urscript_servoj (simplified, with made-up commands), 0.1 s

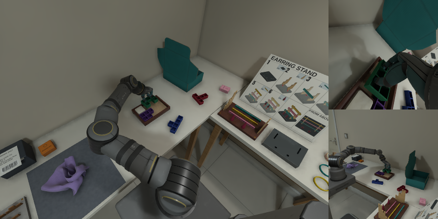R joints -29 80 -79 82 53 52 47, 540 -225 865, 0 0 -100, 6 -100 0, 16, tips 12 19 105, 12 59 106, 5 37 53. Torso joints 538. Base. Camera -1 109 1506, 49 -42 -76, -65 -76 0
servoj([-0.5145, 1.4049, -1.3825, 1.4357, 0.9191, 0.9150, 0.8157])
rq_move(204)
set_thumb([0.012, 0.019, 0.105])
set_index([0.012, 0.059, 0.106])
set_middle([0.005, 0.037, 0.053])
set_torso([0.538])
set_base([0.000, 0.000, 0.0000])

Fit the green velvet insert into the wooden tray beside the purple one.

servoj([-0.4949, 1.4290, -1.3857, 1.4008, 0.9124, 0.9416, 0.8733])
rq_move(253)
set_thumb([0.014, 0.033, 0.101])
set_index([0.014, 0.045, 0.102])
set_middle([0.006, 0.037, 0.053])
